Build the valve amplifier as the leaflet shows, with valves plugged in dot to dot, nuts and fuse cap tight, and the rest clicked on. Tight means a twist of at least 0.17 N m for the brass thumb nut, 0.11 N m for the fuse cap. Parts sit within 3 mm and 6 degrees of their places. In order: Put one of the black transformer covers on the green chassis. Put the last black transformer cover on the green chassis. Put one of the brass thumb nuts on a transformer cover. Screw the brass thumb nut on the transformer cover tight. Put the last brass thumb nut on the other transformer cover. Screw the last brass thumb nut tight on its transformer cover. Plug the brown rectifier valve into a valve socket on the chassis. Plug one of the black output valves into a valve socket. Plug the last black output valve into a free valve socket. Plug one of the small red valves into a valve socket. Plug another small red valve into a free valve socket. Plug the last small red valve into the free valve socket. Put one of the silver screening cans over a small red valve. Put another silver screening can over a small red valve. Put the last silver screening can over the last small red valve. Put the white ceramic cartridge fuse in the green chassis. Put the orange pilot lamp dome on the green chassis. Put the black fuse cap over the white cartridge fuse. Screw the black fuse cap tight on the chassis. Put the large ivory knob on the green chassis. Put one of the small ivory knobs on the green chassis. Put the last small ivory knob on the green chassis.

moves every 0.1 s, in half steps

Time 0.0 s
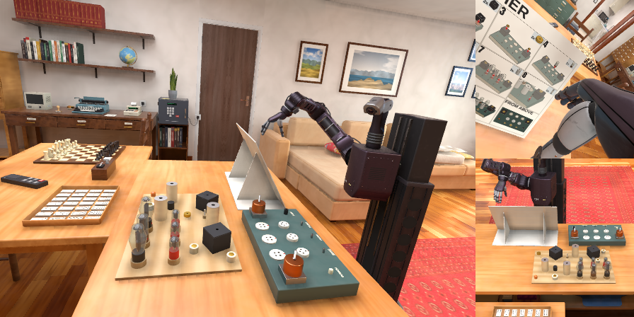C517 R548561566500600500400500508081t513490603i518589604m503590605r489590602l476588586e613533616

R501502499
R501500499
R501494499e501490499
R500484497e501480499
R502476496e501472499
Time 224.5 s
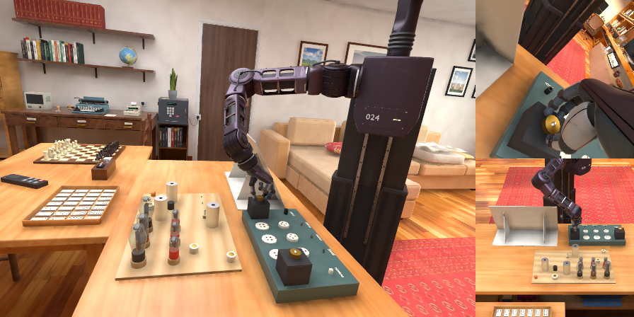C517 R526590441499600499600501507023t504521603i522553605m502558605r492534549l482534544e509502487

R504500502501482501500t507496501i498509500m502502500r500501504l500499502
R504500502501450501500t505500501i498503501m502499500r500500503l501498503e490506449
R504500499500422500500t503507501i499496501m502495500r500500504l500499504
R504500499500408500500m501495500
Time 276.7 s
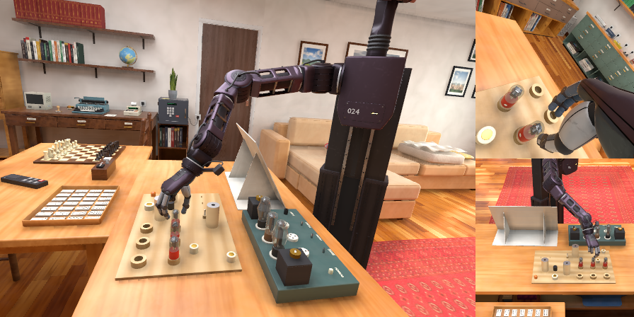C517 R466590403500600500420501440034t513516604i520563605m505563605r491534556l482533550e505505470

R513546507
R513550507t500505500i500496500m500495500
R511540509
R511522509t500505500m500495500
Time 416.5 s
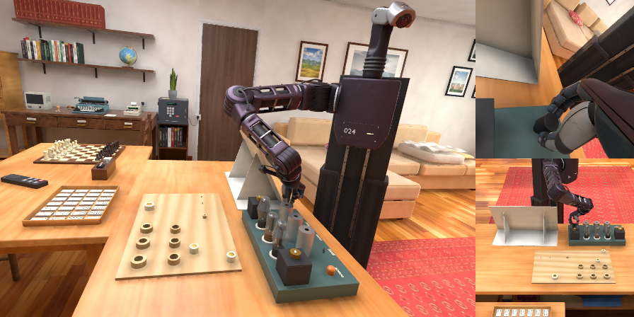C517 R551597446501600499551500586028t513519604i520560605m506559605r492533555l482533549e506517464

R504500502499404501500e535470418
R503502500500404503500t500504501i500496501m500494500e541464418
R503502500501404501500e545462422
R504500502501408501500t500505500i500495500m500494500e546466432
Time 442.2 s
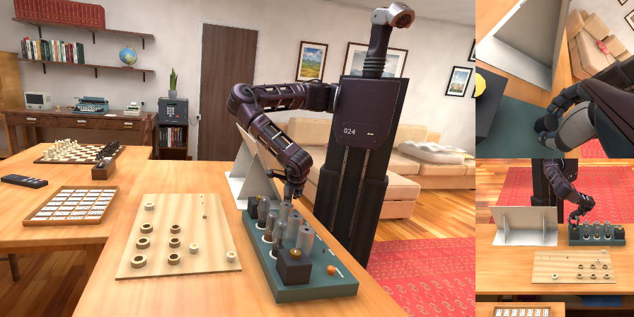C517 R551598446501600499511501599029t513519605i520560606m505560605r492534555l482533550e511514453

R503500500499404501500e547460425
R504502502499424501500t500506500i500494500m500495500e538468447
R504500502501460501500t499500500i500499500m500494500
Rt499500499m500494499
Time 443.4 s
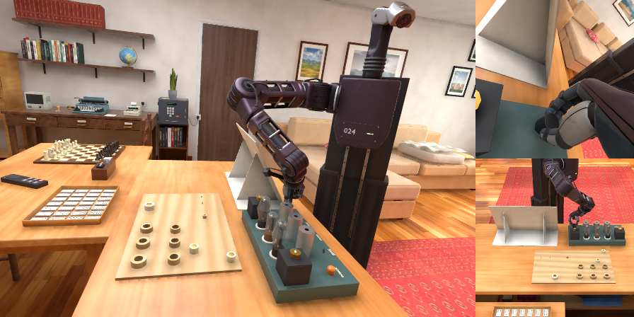C517 R550598446500600499540501592017t512524605i520553606m506554605r492534551l483533547e509512457

R506500503500596500500t504525491m499490496r500500498l500500498e458538619
R507500502500596500500t506525491r500500498
R507500502500598500500t509524491r500500498l500501498
R507498499499580501500t506513497i499496499m500494498r500500499l500500499
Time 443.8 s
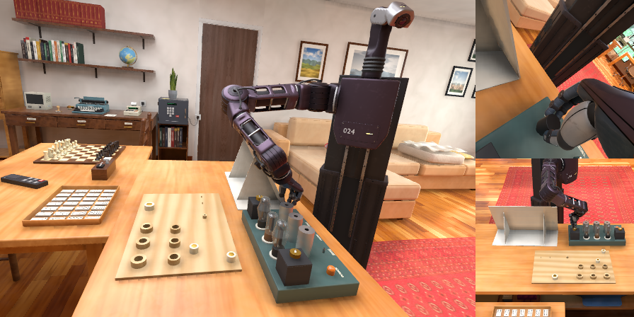C517 R550598446500600500588500547016t507525604i520551605m505554605r492534549l482533545e502517477

R507498499499548501500t502500500i500501500m500499500r500500501l500500501
R509500497497520500500t503497500i500503500m500502500
Rt503496500i500504500m500504500
R504500502t503495500i499506500m500506500r500500502l500500501
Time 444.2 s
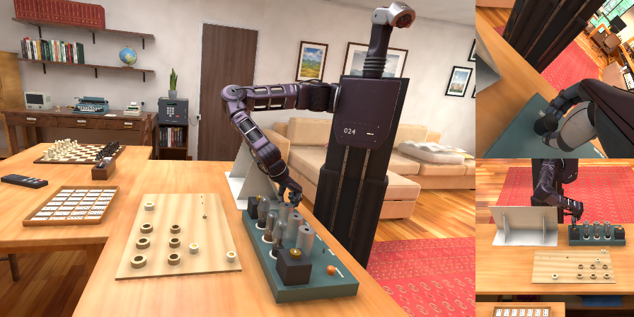C517 R551598446500600499596500527022t508521604i521555605m505556605r492533550l482533545e502517483

Rt504496500m500503500l500500502
Rt503498500l500500503
R504502502501494501500t502499500i500502500m500501500r500500502
R503502503501464501500t501500500
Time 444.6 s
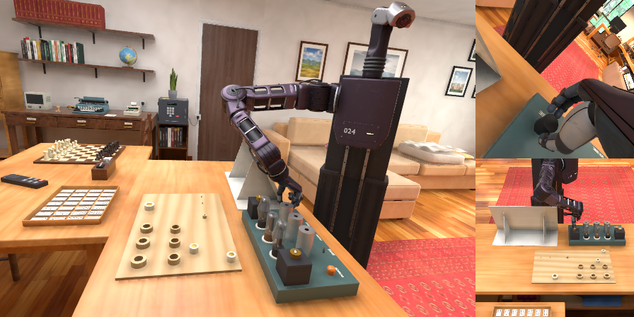C517 R551598446500600499596500528029t512518604i520560605m505560605r492533552l482533548e502517483

R503502503501430501500l500500501e510500438
R503502500501408501500r499500502l500500501
R504502499501404501500t501505500i500496500m500495500r499500503l500500501
R506502500501404501500
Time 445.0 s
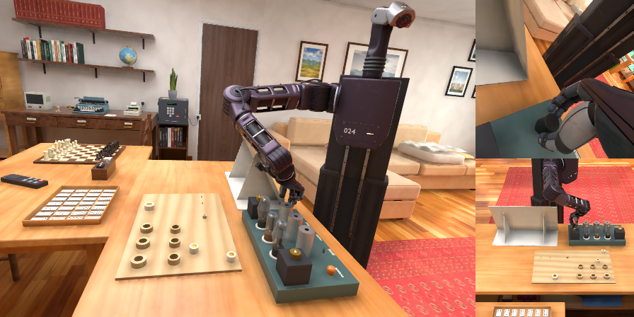C517 R550598446500600500567500574028t512519604i520559605m505559605r492533555l482533549e505517469

R504502502500412500500t500505500i500495500m500495500e523494434
R504500502500442500500t500501500i500495500m500495500
R504500502t499499500i500495500m500495500
R503502503500496503500i499500500
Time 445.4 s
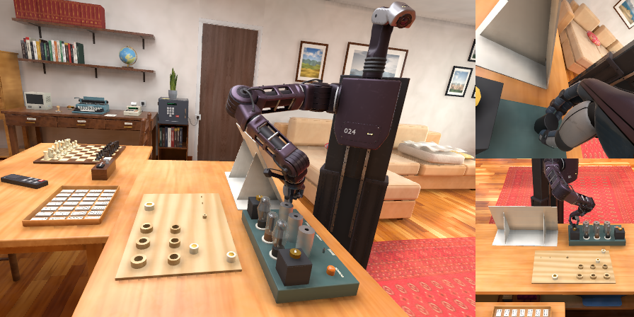C517 R551598446500600500530500595020t513521605i520554606m505553606r491533556l482533550e508517458

Rt501513496i499495498m500495497r500501499
Rt502526491i498489496m500489494r500500497l501500498
R503500500500504500500t503526491i499488496m499489494
R504500502500520500500t503522493i499489497m499489495r500500497
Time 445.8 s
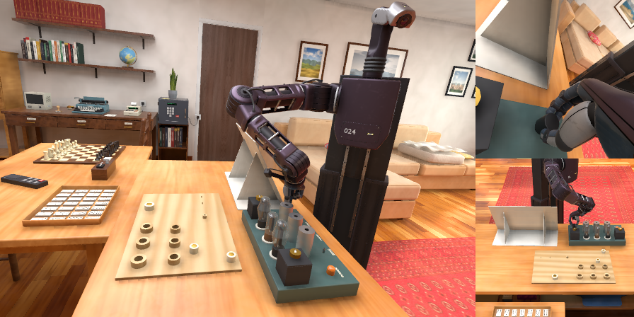C517 R551598446500600500531500595017t512524604i520553605m505552605r491533554l482533548e508517458

R503500503500538500500t503523491i498489496m499488494l501500498
R503500503500548500500r500500498
R504500502500550500500t506527489i498488495m500487493r500500498l500500498
R506500500500550500500t509530487i498487495m500485492r500500498l500500498
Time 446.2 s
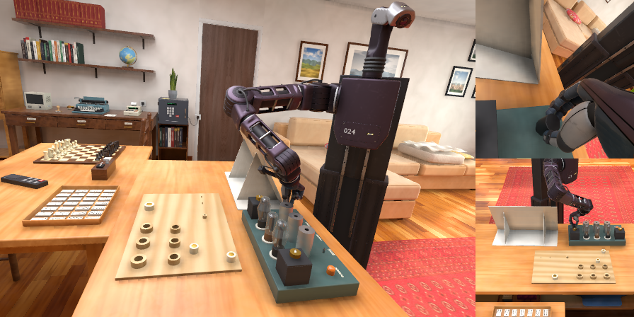C517 R550598446500600500557500582016t507524603i519551604m505553605r492533551l482533546e506517465

R506500500500550500500t511531487i498487495m499484492r500500498
R504500502499550501500m498483492r500501498l500501498
R506498500499548501500t515530486m499482491r500501498e489496546
R507500499500532500500
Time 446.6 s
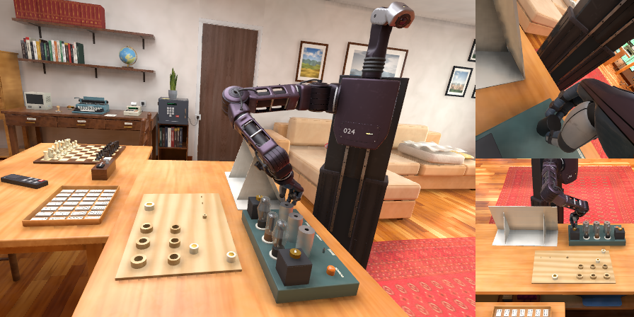C517 R550598446499600500581500559015t505524603i520550604m505554605r492534549l482534544e503518474

R504500499500514500500t516531486r500501499l500501499
hold
Rt518531486m494480490r500501499
hold
R504498499499498501500t511517495i498494498m497489496
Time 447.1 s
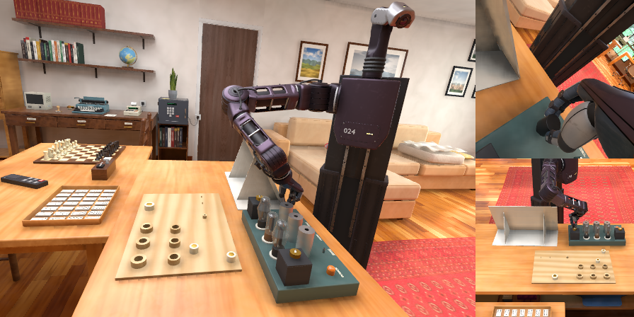C517 R550598446500600500584500554015t505525603i520550604m509554605r492535547l482535543e503517475

R504498499499492501500t499500500i500499500m501500500
R504500499500492500500t500498500i500502500m501502500r500500501
R504500499500494500500t500496500i500504500m501503500
Rt503493500i500508500m500506499r500500501l500500501
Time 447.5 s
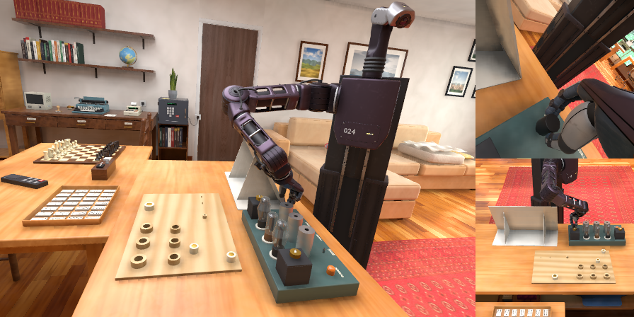C517 R550598446500600500582500558022t504521603i521554605m510557606r492535548l482535543e503517474

Rt506494500i500509500m498506499r500500502l501498503
R504502502500482503500t506497501i499508501m497503500r500499505l500498504
R504502502500450503500t505500501i499503501m497500501r500500504l500499502
R506502500500422500500t503505501i499496501m497495501r500499505l500500505e517498440
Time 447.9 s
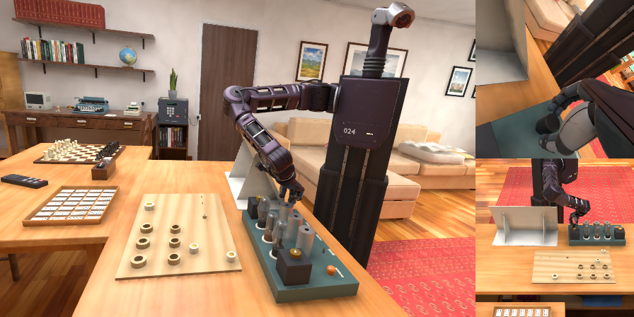C517 R550598446499600500567501574032t511517604i520562606m507561606r492535552l482533546e504518470

R506500500500408500500t502506500m498494500
R506500500500424500500t501505500i500494499m499494499
R504500502501458501500t501504500i500493499m500494499
Rt500504500i500494500m500495500
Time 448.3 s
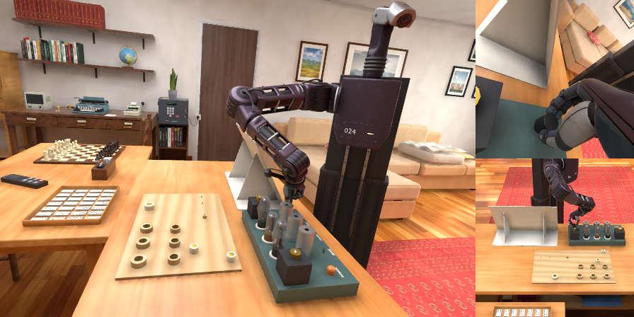C517 R551598446500600500531500595020t513522605i520555605m506555605r492534555l482533550e508517459

R503502503t500499500i500501500m500498500
Rt501512497i499496498m499496498r500500499l500500499
Rt503525491i498490496m499490495r500500498l500500498
R503502500500510500500t503526490i498489496r500500497l501500498
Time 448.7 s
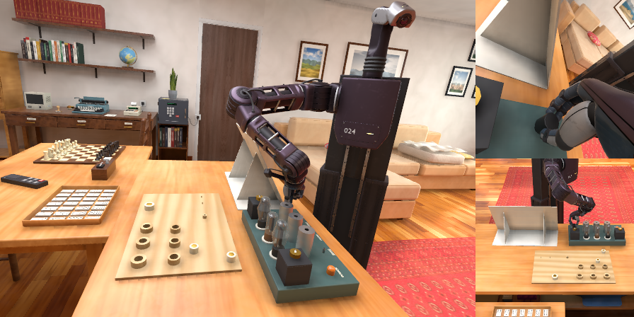C517 R551598446500600500531500595017t512524604i520554605m505552605r492534554l482533549e508518459

R503500503500528500500t503522492l501500498
R503500503499544501500t503522492i499488497m500490496r500500498l501500498e482494542
R503500503499550501500t505524491i498488496m500489495r500500498l500500498
R504500502500550500500t507528489i498487496m499487494r500500498l500500498
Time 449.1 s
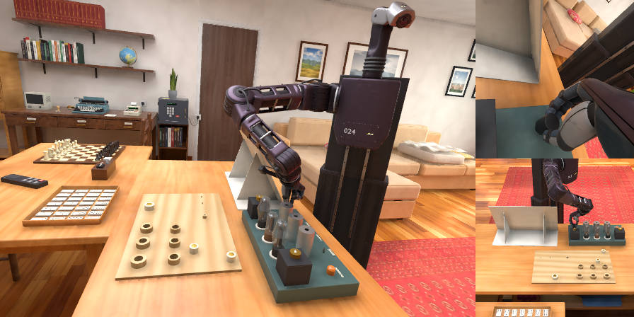C517 R550598446499600500557501582016t508524604i520552605m506553605r492534551l482533547e506517464

R504500502500552500500t509530486i497487495m499485493r500500498l500500498
R504500502500550500500t512532485i498486494m499484492r500500498
R506500500500550500500i498487495r500501498l500501498
R506500500500542500500t517531485m497482491
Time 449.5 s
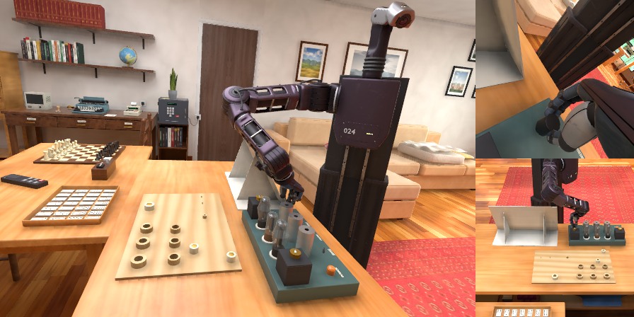C517 R550598446500600501581500558013t503526603i521550604m508554605r492534549l482534544e503518473

hold
Rt520531485r499501499l500501499
hold
R504498502499502501500t522530485i495488494
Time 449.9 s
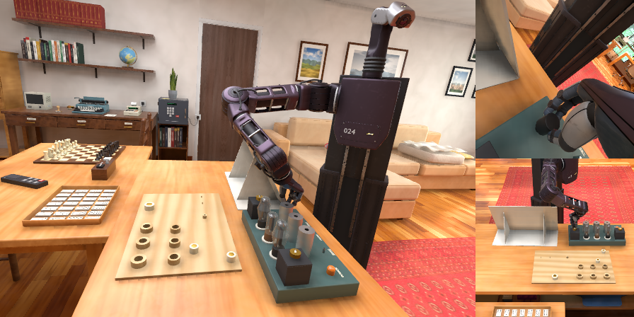C517 R550598446500600501584500554012t503527602i522550604m505553605r491535548l482535543e503518475

hold
Rt522531484i495486493r500501499
Rt515525490i497489496m500486494
R504500502500496500500t505509498i499496499m500495498r500501500
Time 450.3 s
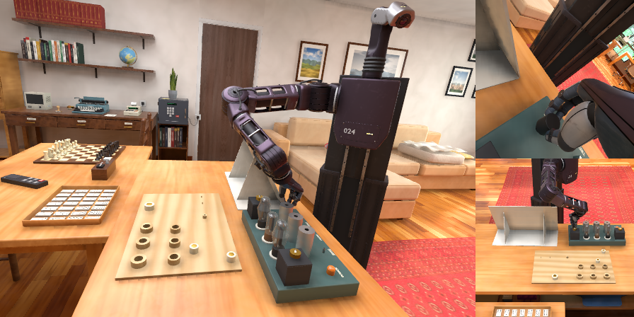C517 R550598446500600500584500554014t505526603i521551604m504553605r491536547l482535543e503518476

R504500502500492500500t498500499i501501500m500501500r500499501e500492494
R504500502499492501500t499497499i500503500m500503500e500494497
Rt500496500i500505500m500505500
Rt505492501i500509500m501508500r500499502l500498502
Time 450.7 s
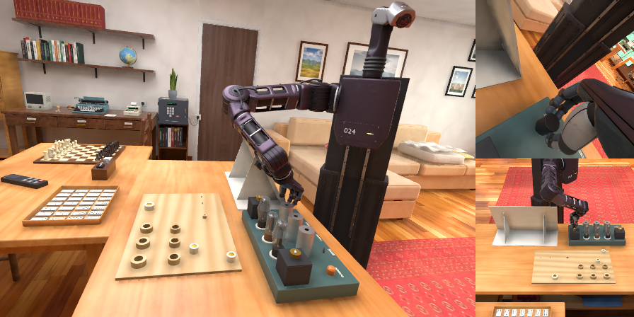C517 R550598446500600500581500558021t504522603i522555605m504557605r492535548l482535543e503517474

R504502502501496501500t507494502i499509501m501504500r500499505l500499502
R504502502501468501500t506497501i499504501l500499505
R504502502500436500500t505506501i498496501m501495500r500500506l501499505
R506500500500412500500i499494500e520498434
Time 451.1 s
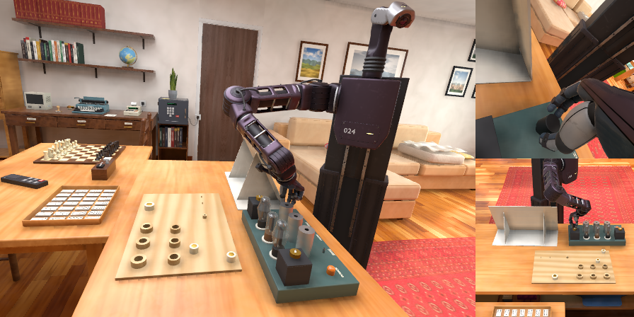C517 R550598446500600500562500579026t512520605i520559606m505559605r492534554l482533549e504518469

R506500500500410500500t502506500i500493500m500495500r500500502
R506500500501440501500t500501500i500493500m500495500l500500501
R504500502501474501500i500494500m500495500
Ri500498500m500494500
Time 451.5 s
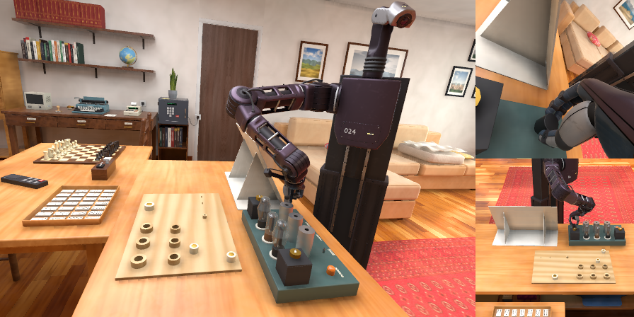C517 R551598446500600500530500595020t513521605i520554606m506554606r492534555l482533550e508517459

R504502502499500501500t500508498i499494498m500497498
R503502500t502521494i498489496m499493496r500500498l500500498
R503502500500504500500t503527490i498486495m499490495
R503500500500520500500r500500497l501500498
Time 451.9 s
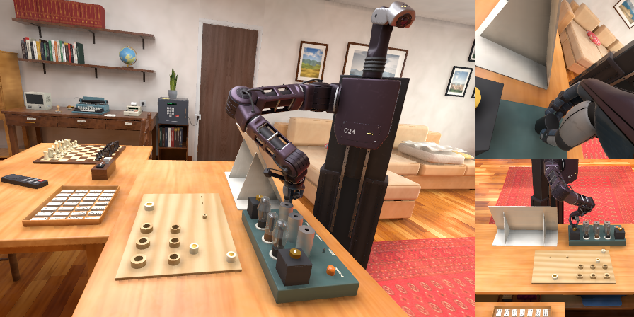C517 R551598446500600500532500595016t512523604i521552606m505552605r492534554l482533548e508517459

R504500502500538500500m500489496l501501498
R503500503500548500500t504524491i497486495m500489495r500500498
R503500503500550500500t506525490i496485494m499488494r500500498l500500498e483496546
R504500502499550501500t508529488i496485494m499486493r500500498l500500498
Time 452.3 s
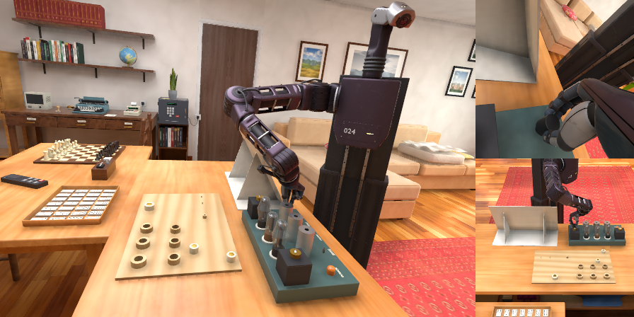C517 R550598446500600500557500582016t508524604i521551605m506553605r492534551l482534546e506518466

R504500502499550501500t511532485i497484493m499484492r500500498
R506500500500552500500t513533484i497483493m499483491r500500498l500500498
R506500500500548500500i497485493m497482491r500501498
R506500500500532500500t514533485m496481491l500501499
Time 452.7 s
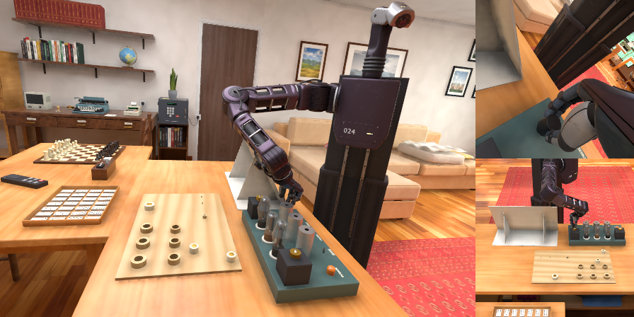C517 R550598447500600500583500556014t504525603i521548605m505555605r492534549l482534544e503518474

Rt517532485i496486494r500501499l500501499
hold
Rt518533484m497480490r500501499l500501499
hold
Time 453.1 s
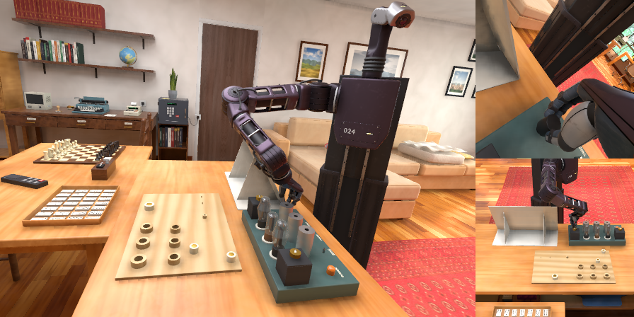C517 R550598446500600501584500554013t505525603i521549605m502553605r492535548l482535543e503518476

Rt511518495i498492498m500489496
R507496499t500499500i500499500m507501500r500499501l500499501
Rt500497500i500502500m507504501
Rt500496500i500504499m504505500
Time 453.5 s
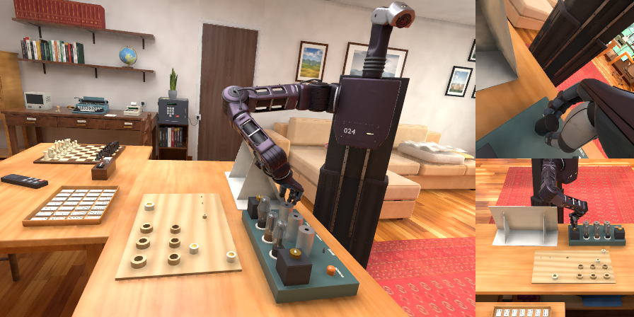C517 R551598446500600500584500554019t505522604i522552606m507556606r492534548l482534544e503518476

Rt502491500i501511499m502511499r500500502l500500501
Rt506489500i499515499m500512499r500500503l500500501
Rt506493501i498512500m498506500l501499504
Ri498504500m497501500
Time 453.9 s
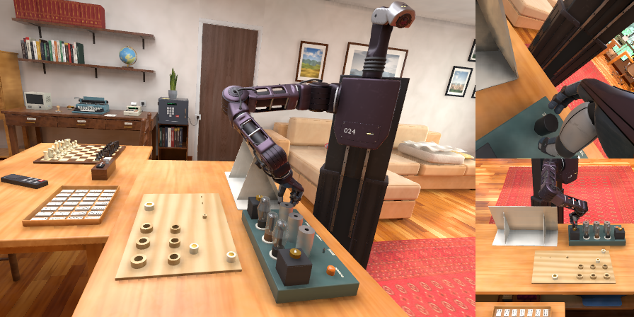C517 R551597446500600500585500553041t510512604i521566605m507566605r492534551l482533546e503518476

Rt503501500r500500502l500500503
Rt502501500l500500501
Rr500500502l500500501
R504498502t500496500i500503500m500503500l500500501
R503478500499504501500t500496500r500500502l500500501
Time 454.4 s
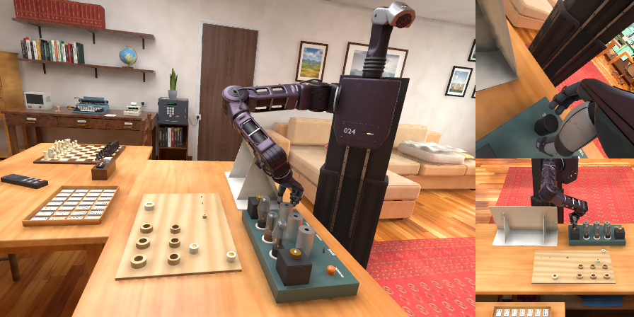C517 R550597446500600500585500553043t512512604i520567605m506567605r492534554l482533549e503518476

R503454500499508501500l500500501e494474525
R500440500500520500500e492468541
R494442500501534501500e491470555
R483450494501540501500
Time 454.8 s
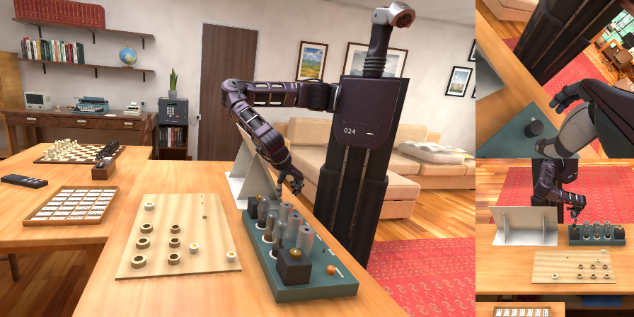C517 R549586446499600500593501538046t512510604i520568605m506568605r492534555l482533550e501512483

R471460489500540500500
R461474485500540500500
R451488483500542500500
R447498481500542500500
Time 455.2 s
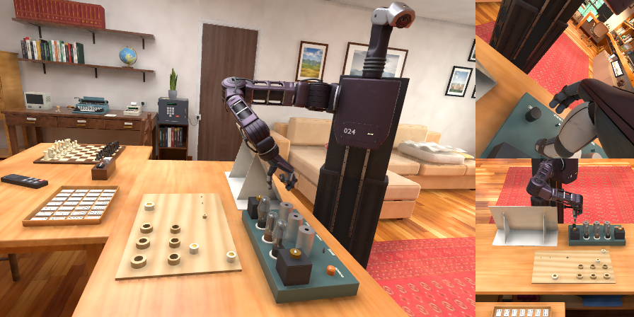C517 R541581443500600500599500514046t512510604i520568605m506568605r492534555l482533550e501510493

R447504481500542500500
R447508484501540501500
R448510486501542501500
R447510487500542500500
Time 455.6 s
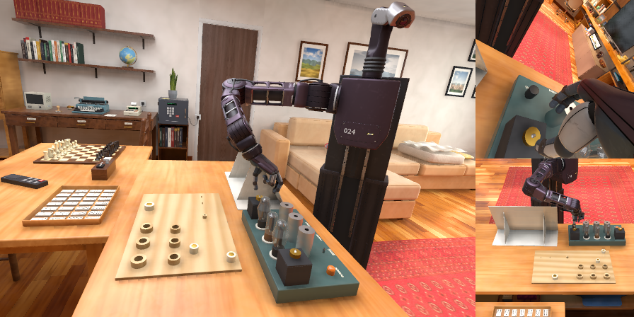C517 R530582439500600501599500485046t512510604i520568605m506568605r492534555l482533550e501511500

R448508489499540501500
R445508489500540503500
R447508490500540503500
R445510491500542500500e500498506
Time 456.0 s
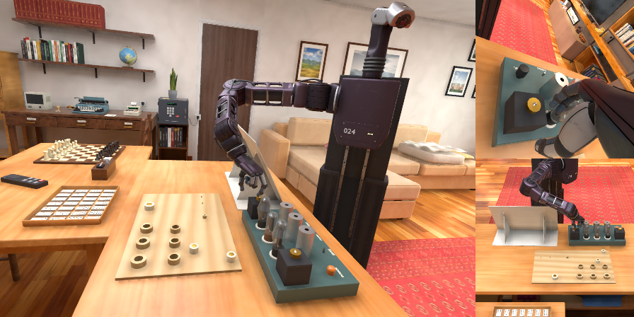C517 R518583436500600501591500458046t512510604i520568605m506568605r492534555l482533550e502511504

R446508493500542500500
R445508494501542501500
R448508497500540503500
R446508498500540503500
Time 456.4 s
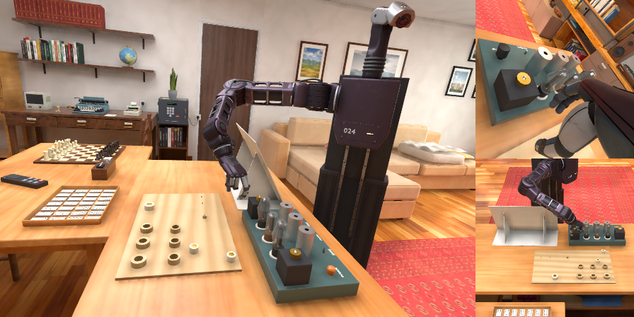C517 R506585435500600501575500434046t512510604i520568605m506568605r492534555l482533550e502511507

R446508498500540500500
R445508500500542500500
R446508501500542500500
R447506506501542501500
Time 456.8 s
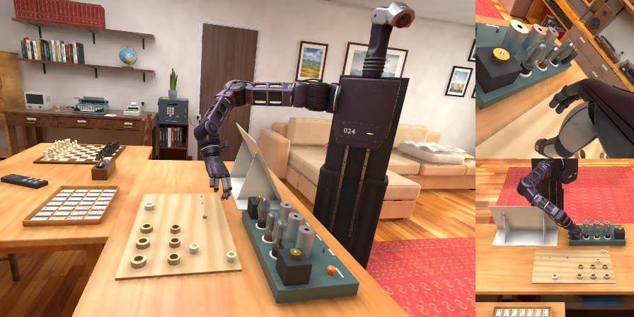C517 R493587434501600501550500413046t512510604i520568605m506568605r492534555l482533550e503512509

R449506507501542501500
R449506507500542503500
R449506507500540503500
R447506508500540500500
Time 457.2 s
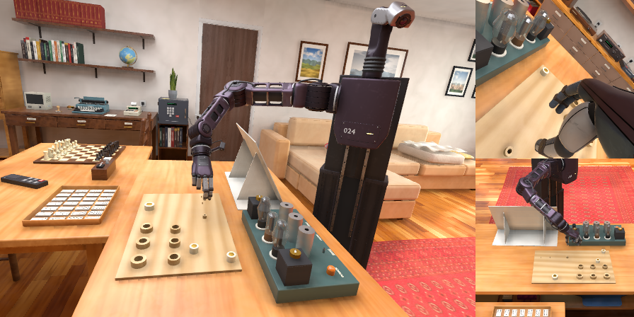C517 R481589436501600501523500403046t512510604i520568605m506568605r492534555l482533550e503512510

R447506511500540500500
R450506511501542501500
R449506513501542501500
R450504514501542501500
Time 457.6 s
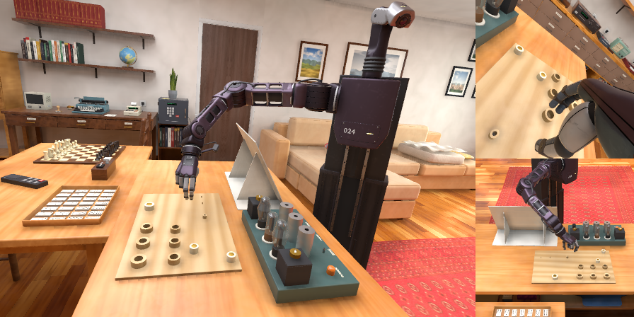C517 R469590438502600500494500400046t512510604i520568605m506568605r492534555l482533550e503513510

R451504516501540501500
R453504517500540503500
R453504517500542503500
R453504520501542501500
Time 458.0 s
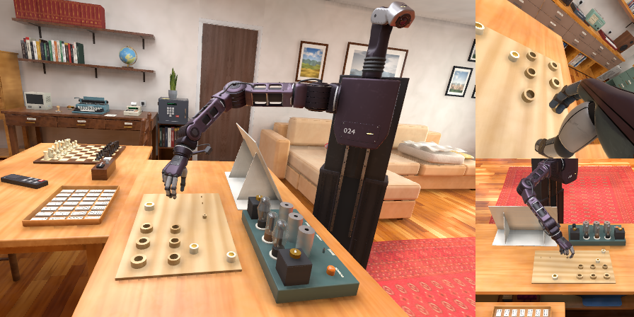C517 R457592441501600500466500406046t512510604i520568605m506568605r492534555l482533550e503513508

R456502520501540501500
R457502521500540500500
R457502521500542500500
R457504524501542501500
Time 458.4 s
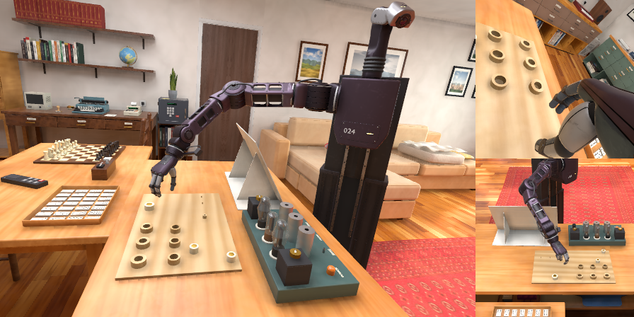C517 R446594445502600499441501419046t512510604i520568605m506568605r492534555l482533550e502514505

R460504521501542501500
R464510523501542501500e496524455
R468516522501540501500e496536452
R475524521501536501500
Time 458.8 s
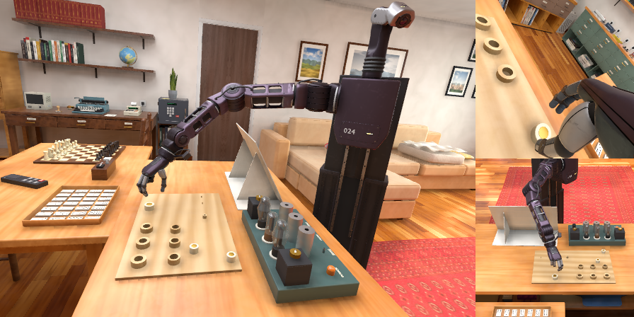C517 R436598449502600499421501439046t512510604i520568605m506568605r492534555l482533550e502516499

R487526515501528501500
R497522508501518501500
R505514506
R513504505
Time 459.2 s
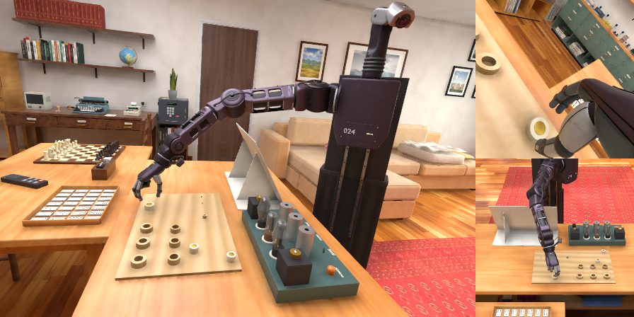C517 R432603451502600499415502447046t512510604i520568605m506568605r492534555l482533550e502521493

R514496503
hold
hold
R520492501
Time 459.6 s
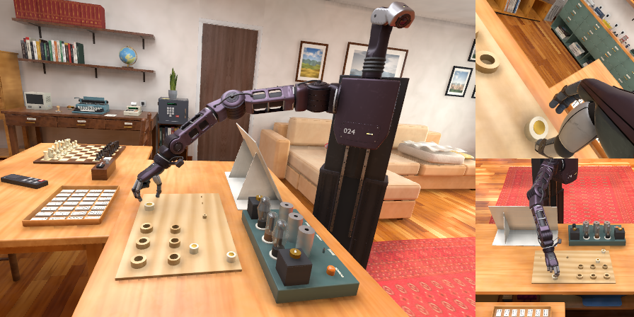C517 R431603451502600499415502447046t512510604i520568605m506568605r492534555l482533550e502522493

hold
hold
R521504499501502504500
R523516498503502506500
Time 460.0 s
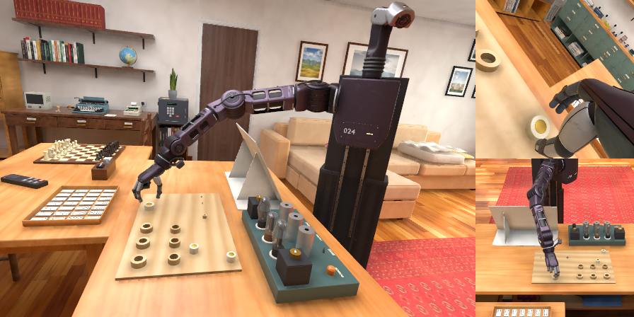C517 R432604451502600499415501448046t512510604i520568605m506568605r492534555l482533550e502522493

R523522498
R520520501t500506500i500495500m500495500
R520516501
R520508501i500495500m500495500
